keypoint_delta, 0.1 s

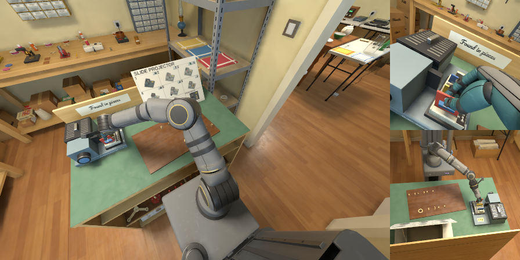R -449 539 372, -34 92 -19, -46 1 89, 0, tips 13 32 104, 20 44 106, 6 45 105. Base. Camera 640, 0 79 62, 100 0 0

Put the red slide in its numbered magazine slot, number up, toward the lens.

R508506505489492488485492496t502507498i499497499m500498499
